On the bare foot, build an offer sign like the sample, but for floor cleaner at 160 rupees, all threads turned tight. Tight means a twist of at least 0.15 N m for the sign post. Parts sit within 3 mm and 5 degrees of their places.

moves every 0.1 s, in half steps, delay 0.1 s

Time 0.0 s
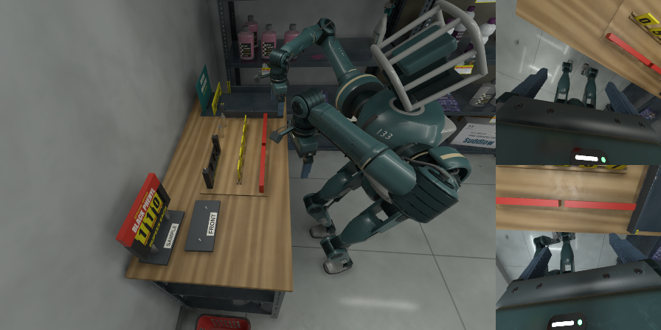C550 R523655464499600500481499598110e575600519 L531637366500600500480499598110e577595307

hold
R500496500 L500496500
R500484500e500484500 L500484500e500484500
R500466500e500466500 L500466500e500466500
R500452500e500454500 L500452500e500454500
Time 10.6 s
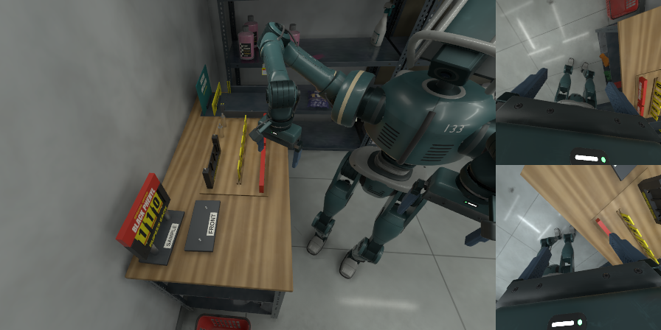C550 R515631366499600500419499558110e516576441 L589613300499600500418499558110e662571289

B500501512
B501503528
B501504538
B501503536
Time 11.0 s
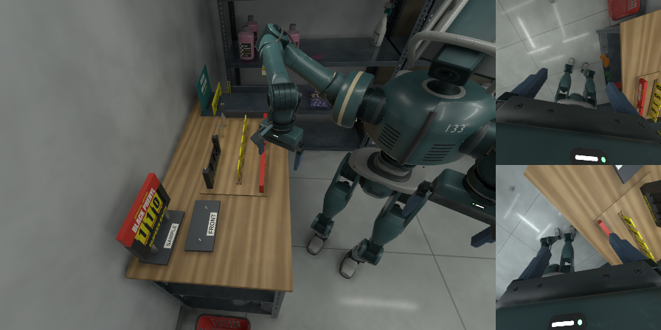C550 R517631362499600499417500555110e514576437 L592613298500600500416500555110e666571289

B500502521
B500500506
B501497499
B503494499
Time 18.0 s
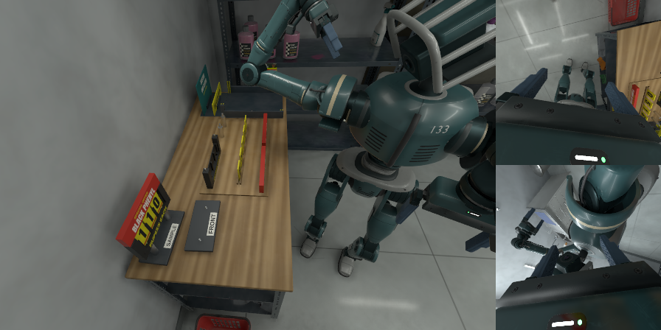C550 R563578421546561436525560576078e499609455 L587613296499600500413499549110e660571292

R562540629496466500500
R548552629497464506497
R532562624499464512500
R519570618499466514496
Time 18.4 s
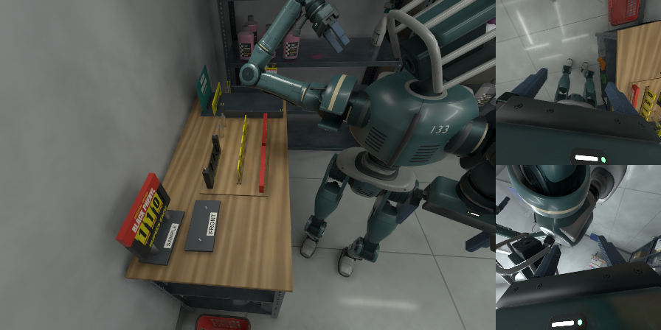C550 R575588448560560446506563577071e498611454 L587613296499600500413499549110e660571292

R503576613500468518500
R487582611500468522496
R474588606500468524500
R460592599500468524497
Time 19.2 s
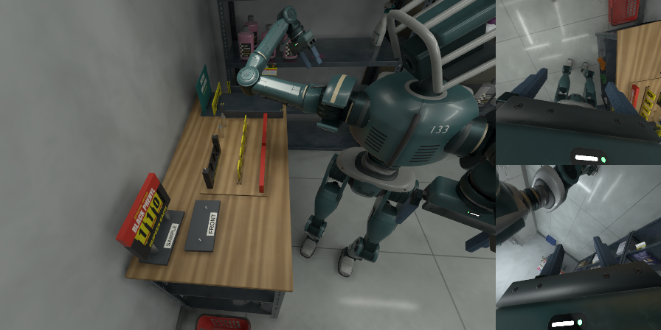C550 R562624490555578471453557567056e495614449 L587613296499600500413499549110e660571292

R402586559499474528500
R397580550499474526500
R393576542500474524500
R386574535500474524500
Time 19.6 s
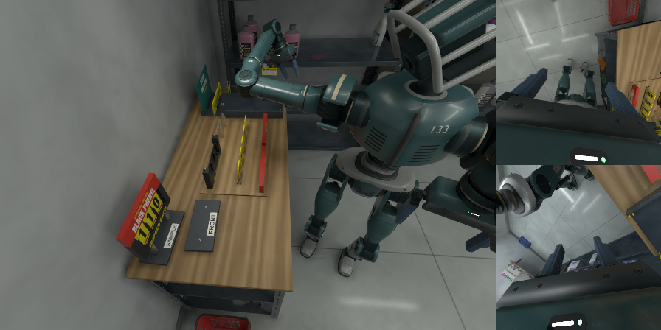C550 R542642501543588479432547556056e493614445 L587613296499600500413499549110e660571292

R377572528500474524500e490502479
R369572521499474526500e492502483
R370568514500474524500e492502481
R374562510502476522500
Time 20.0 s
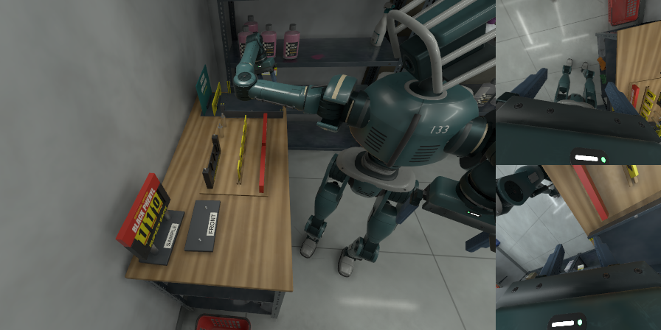C550 R515658507531594485415534541056e491614441 L587613296499600500413499549110e660572292

R375558504502476520500
R376556498504478520500
R374556496506478523500
R370558493506476523500
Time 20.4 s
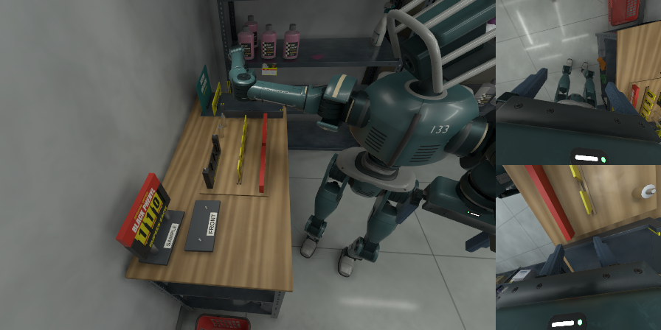C550 R489670507518598491406520526056e490613438 L587613296499600500413499549110e660571292

R376558492506478521500
R390556493508480519500
R410548495508484517500
R434536498507488513500
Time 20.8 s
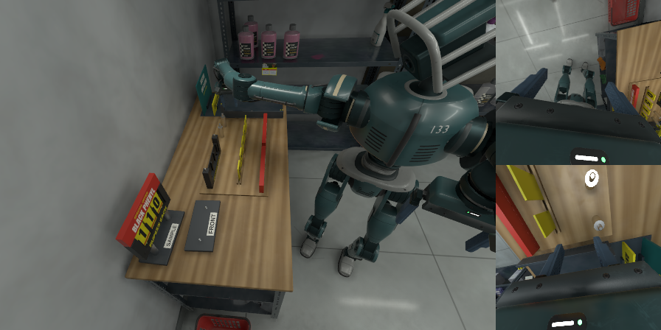C550 R464682505505600497401505511056e490614438 L587613296499600500413499549110e660571292

R464520501505494509500
R488508503
hold
hold
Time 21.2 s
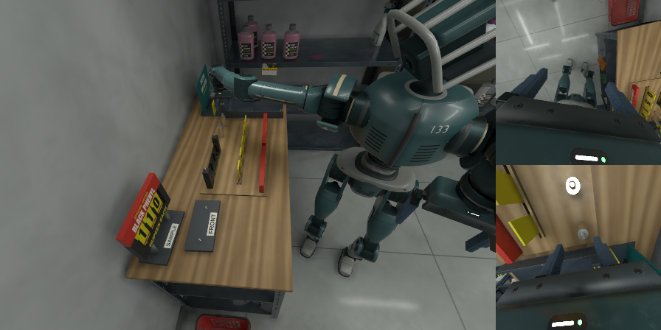C550 R457686505500600500400500508056e491614440 L587613296499600500413499549110e660571292

R500500500
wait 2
R490530499500500500484
R480562498
R484574500
R494568501
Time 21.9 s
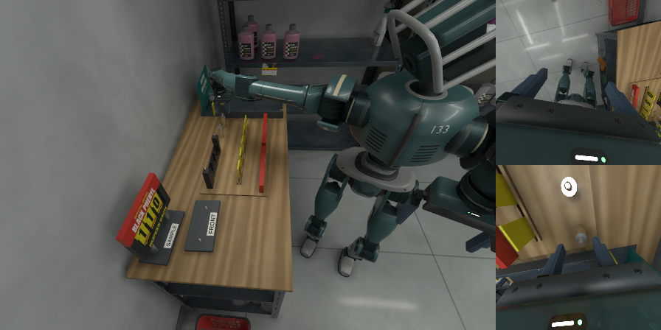C550 R455692504500600500400500508047e492616443 L587613296499600500413499549110e660571292

R498558500
R498548500
R500530502
hold
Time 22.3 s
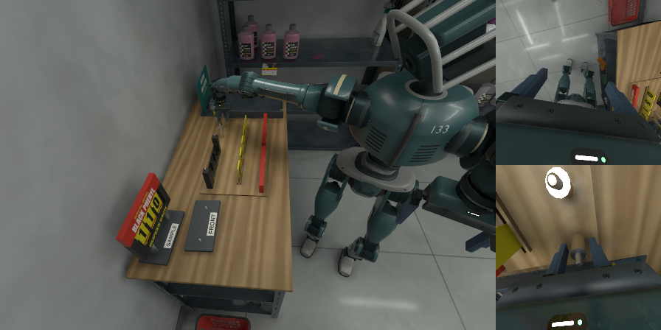C550 R454705504500600500400500508040e496619451 L587613296499600500413499549110e660571292

R500502500
hold
hold
R500500500500500500460
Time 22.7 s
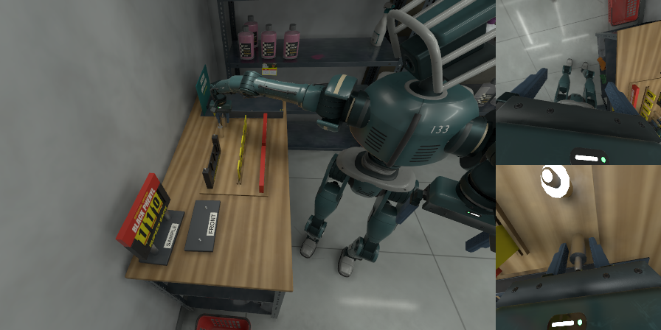C550 R454707504500600500400500508040e497619452 L587613296499600500413499549110e660571292

hold
hold
hold
hold
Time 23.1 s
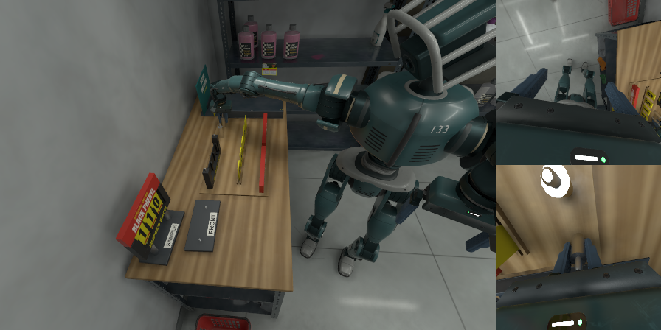C550 R454707504500600500400500508025e497619452 L587613296499600500413500549110e660571292

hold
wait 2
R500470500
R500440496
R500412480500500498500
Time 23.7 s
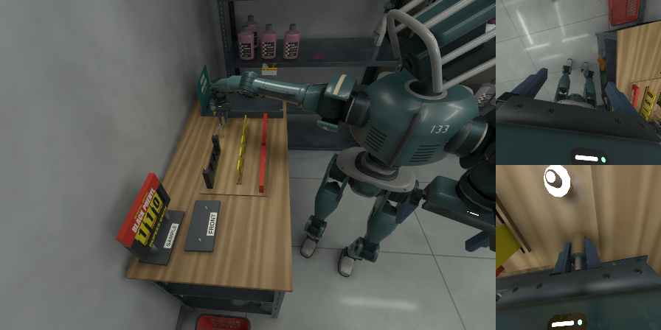C550 R454703505500600500400500508024e496618450 L586613296500600500413500549110e660571292

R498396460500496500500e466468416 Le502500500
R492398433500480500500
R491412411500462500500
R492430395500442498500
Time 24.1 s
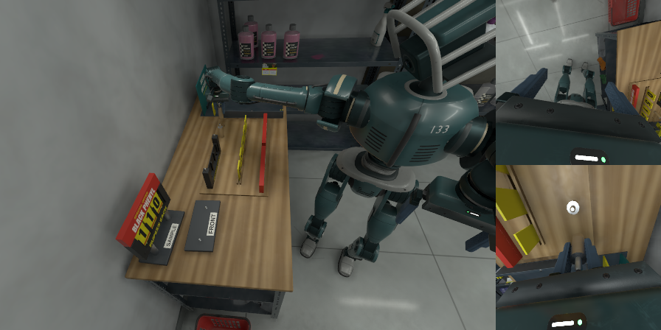C550 R453682494500600501400500498024e489612432 L587613296500600500413500549110e660571292

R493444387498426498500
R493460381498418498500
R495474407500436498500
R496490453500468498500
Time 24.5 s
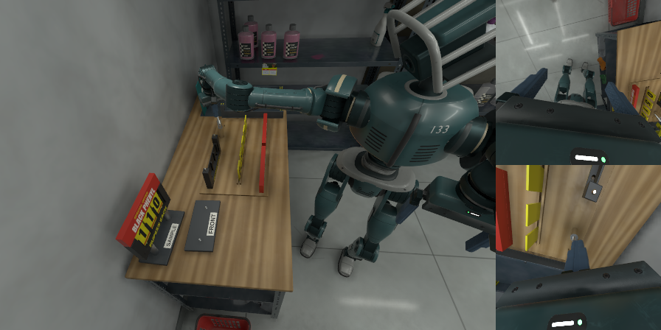C550 R451671470499600500415500448000e487603408 L587613296500600500413500549110e660571292

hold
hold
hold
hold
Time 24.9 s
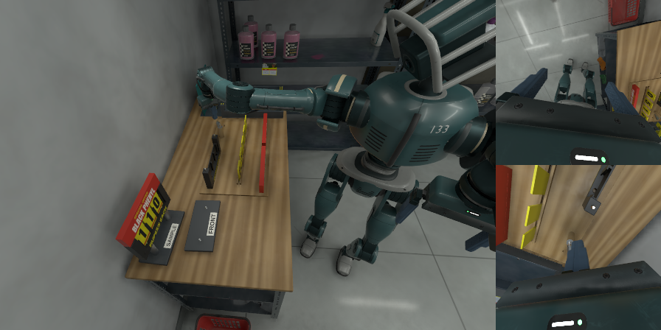C550 R451670468500600500419500442000e488601403 L587613296499600500413500549110e660571292

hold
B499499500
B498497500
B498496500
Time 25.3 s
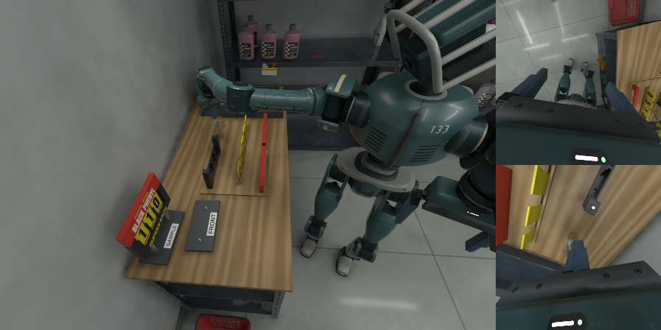C550 R451670468500600500419500442000e488601403 L587613296499600500413499549110e660571293

B497494500
B497493500
B496492500
B495492500
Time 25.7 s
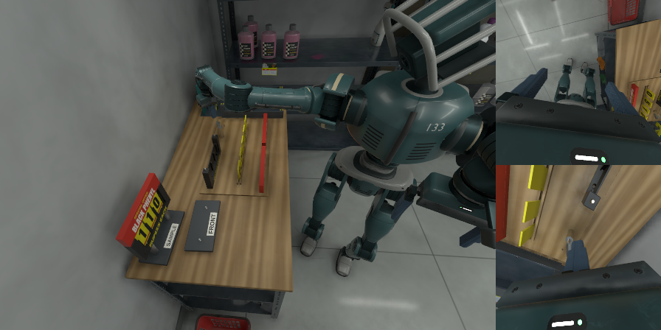C550 R449670470500600500419500442000e486601406 L585613299499600500413499549110e659571295

B495491500
B495491500
B495491500
B495492500
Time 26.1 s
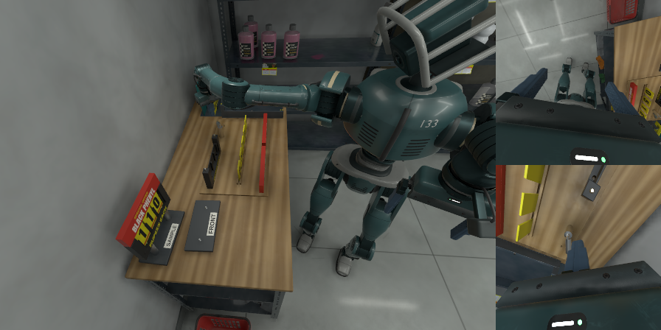C550 R447670474500600500419500442000e484601409 L583613302499600500413500549110e657571298

B496492500
B497493500
B497494500
B498496500
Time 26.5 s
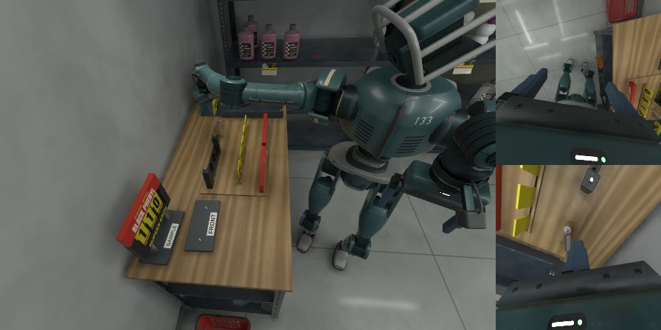C550 R445670477500600500419500442000e482601413 L581613305499600500413500549110e655571302

B498497500
hold
hold
hold
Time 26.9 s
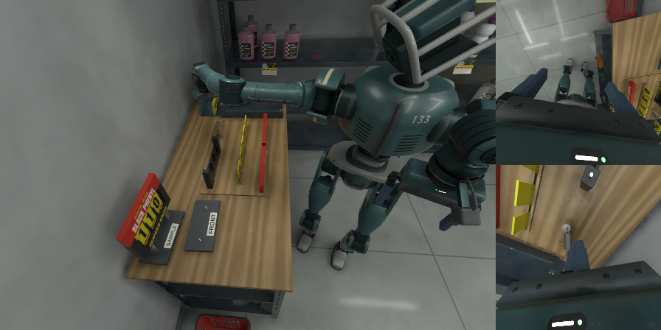C550 R444670478500600500419500442000e481601414 L580613307499600500413500549110e654571303

R503518534494512501515
R505536571488522503529
R505548589483528504500
R504550585483528504532
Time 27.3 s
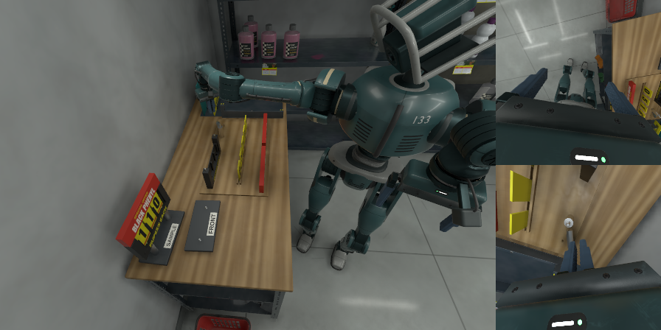C550 R445675487499600495413496451012e480603423 L580613306499600500413499549110e654571303

R505554573485524505500
R504558561489518505500
R502564546494510503500
R503566534
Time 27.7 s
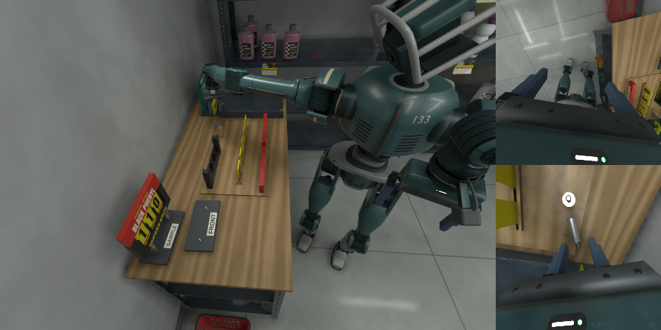C550 R446687502494599485407490466039e483610445 L580613307499600500413499549110e654571303

R502566524500502500500
R502562518
R501540510
R500514504
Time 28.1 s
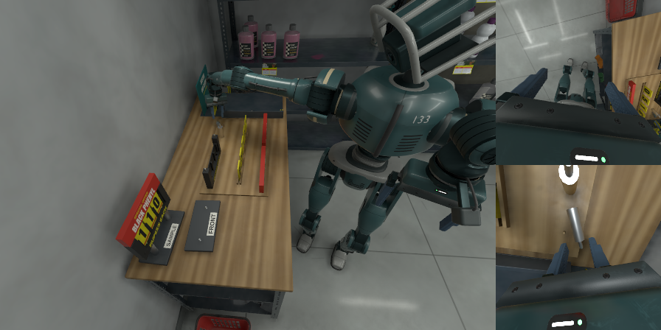C550 R446701507494599485406490467039e487616457 L580613307499600500413499549110e654571303

R498502500
hold
hold
hold
R498514498
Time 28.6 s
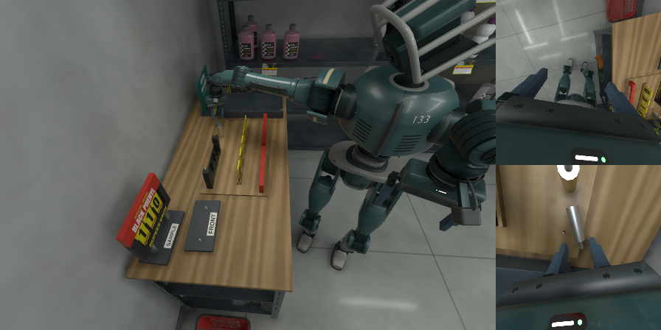C550 R446702507494599485406489467039e488617459 L580613307499600500413500549110e654571303

R496530496
R494538497
R494534497
R496528498
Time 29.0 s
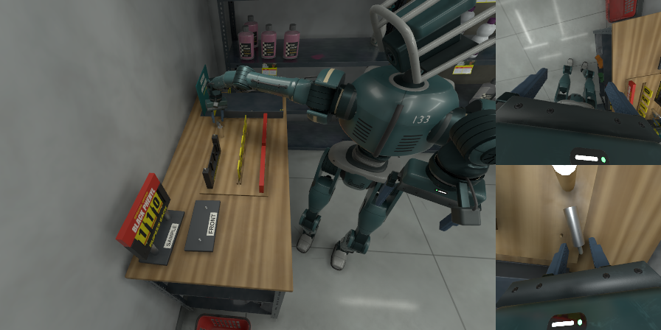C550 R445708507494599485406490467039e490619462 L580613307499600500413500549110e654571303

R498522498
R500512498
R500506500
hold
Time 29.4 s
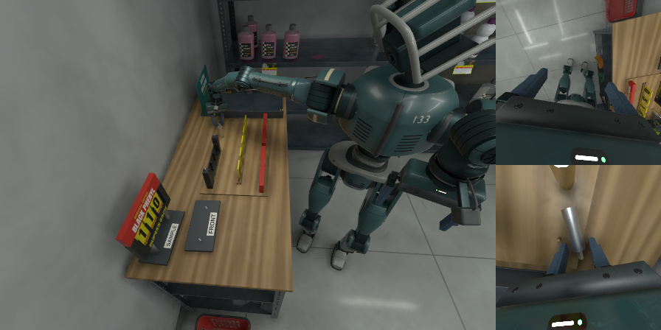C550 R445712506494599485406489467039e492621465 L580613307499600500413500549110e654571303

hold
hold
R500500500500500500461
hold
hold
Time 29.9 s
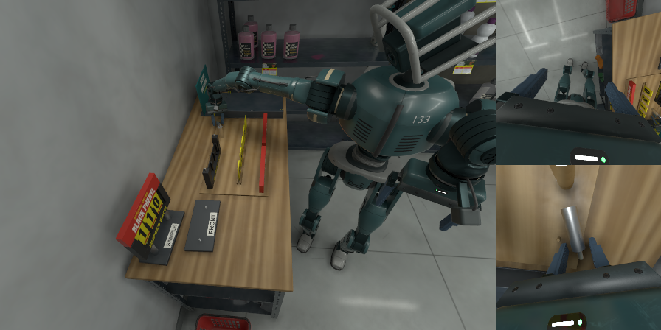C550 R445712506494599485406490467037e492621466 L580613307499600500413500549110e654571303

hold
hold
hold
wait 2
R500460498
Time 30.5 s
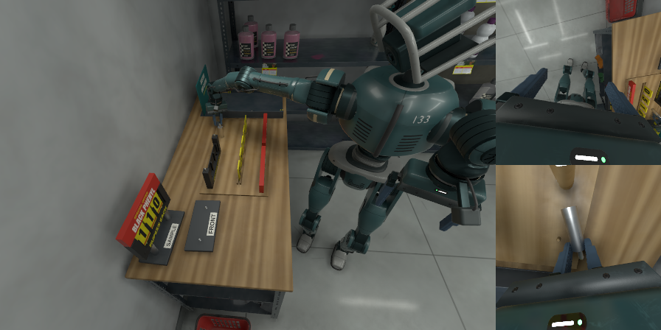C550 R445712506494599485406489467024e492621466 L580613307499600500413500549110e654571303

R500420498
R500394498
R500386498e477468448
R498382498e484468458
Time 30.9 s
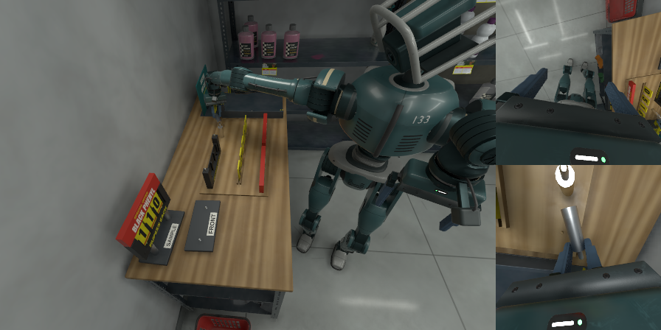C550 R445695506494599485406489467024e487616456 L580613306500600500413500549110e654571303

R501388492
R506408458502500500500
R512430423504500500500
R516452397504500500500
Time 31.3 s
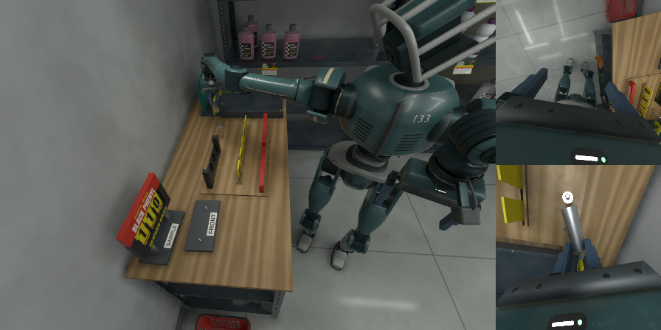C550 R445673501493599487406489467024e483609445 L580613307500600500413500549110e654571303

R519470389504502500500
R521482388504502498500
R521488386504500498500
R519492383504500498500
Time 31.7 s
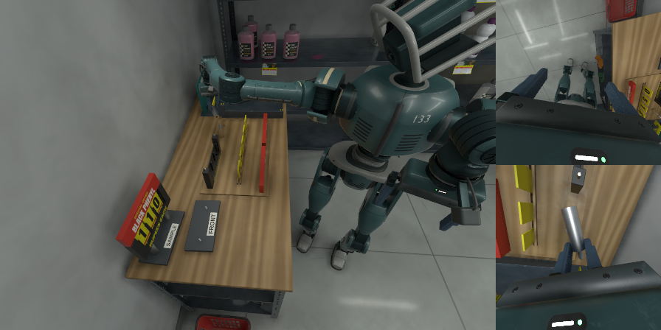C550 R449667478492599491406489467024e481601417 L580613307500600500413500549110e654571303

R519494383504502500500
R521496384504502500500
R521496386504500500500
R519498385504500500500
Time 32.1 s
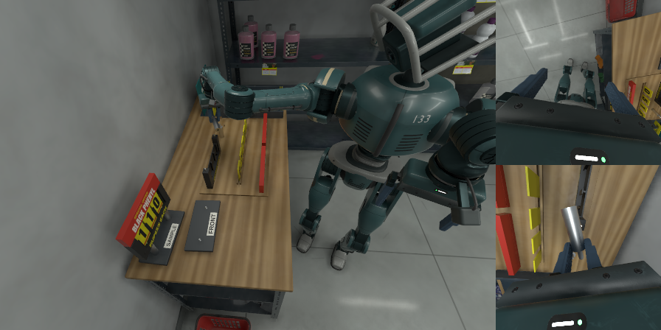C550 R453665453491599495406490468024e488598392 L580613307500600500413500549110e654571303

R517500385506500501500
R519500387510502501500
R519502387512502503500
R519506389516502504500
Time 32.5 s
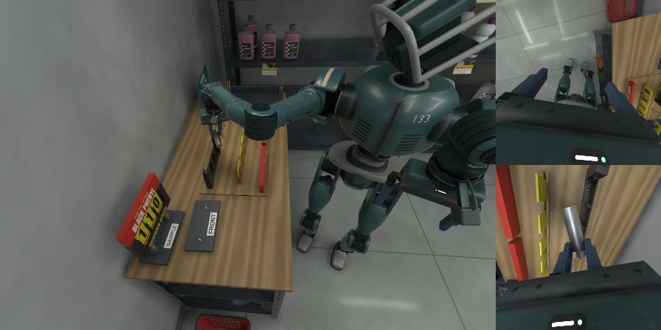C550 R457665429490599501406490468024e503599370 L580613307500600500413500549110e654571303

R521510391520502504500
R523516392525502506500
R522518398529502509500
R518518419527502507500
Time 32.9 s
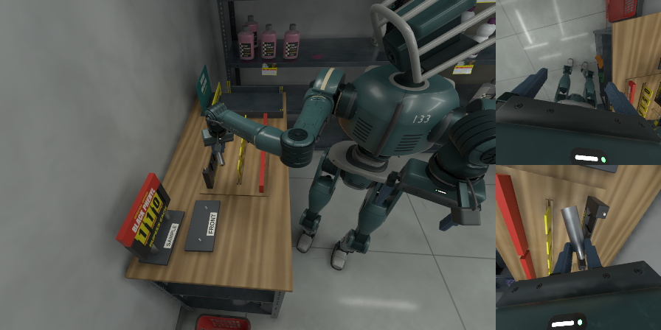C550 R462668406485597518406492468024e526607352 L580613307500600500413500549110e654571303

R514518443525502506500e572532479 Le500500502
R512520459526504505500e551462491
R514520459527504507500e534400503
R515522453535502509500e521400510
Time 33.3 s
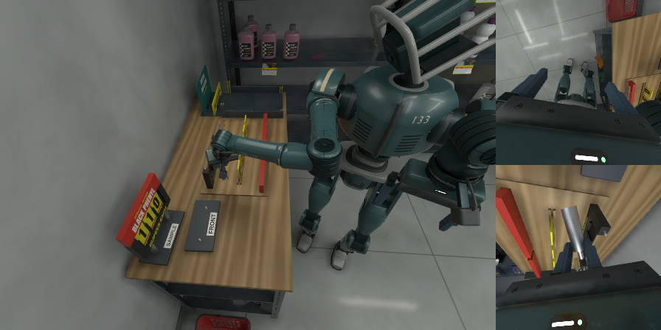C550 R465672394482591538405494469024e543611347 L580613307500600500413500549110e654571303

R515528451543500512500e513448507
R514536457549502513500e506502499
R515538467553504513500e501542492
R516538475555504515500e497570490
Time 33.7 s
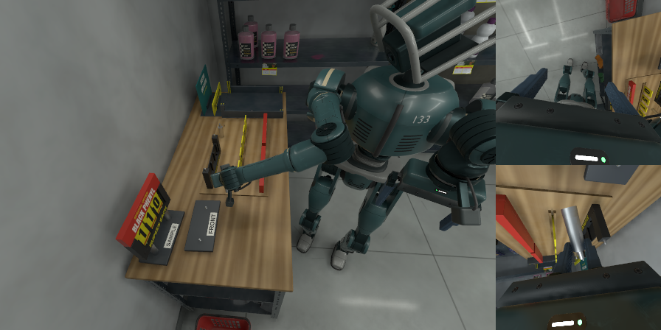C550 R468679385475572565405497468024e546600348 L580613307499600500413500549110e654571303

R516536477557504516500e497594492
R516538475557504516500e490610499
R517542473555504515500
R514546479547504513500
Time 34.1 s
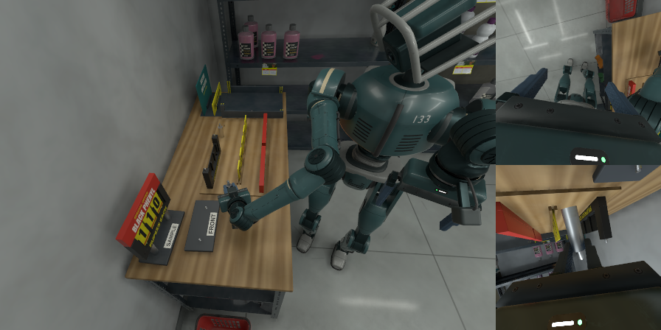C550 R471687379471536589405499470024e545618346 L580613306499600500413500549110e654571303

R511550487539502510500
R505534492524502506500
hold
R500500500500500500500
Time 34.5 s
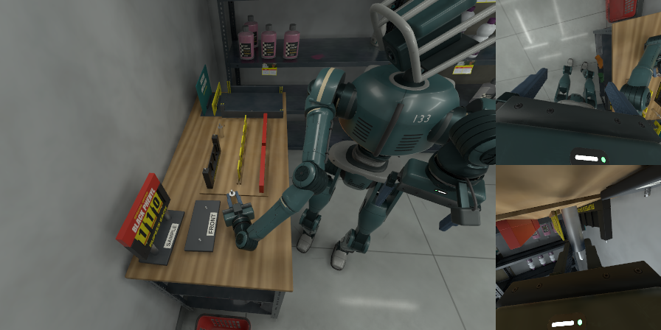C550 R473695376472512595404500471024e539640352 L580613307500600500413500549110e654571303

R500500500
hold
hold
hold
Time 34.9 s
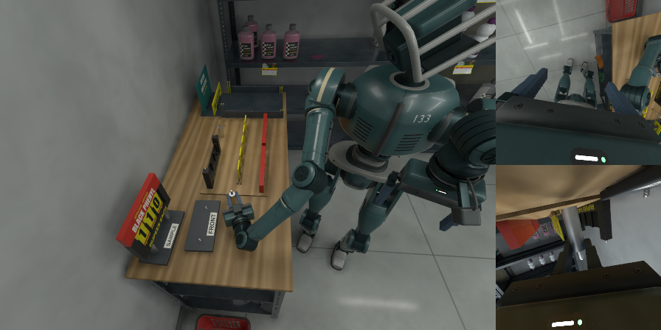C550 R473695376471512595404500471024e539640352 L580613307499600500413500549110e654571303

hold
R500502500
R500506500
R500510500
R500510500
R500510500
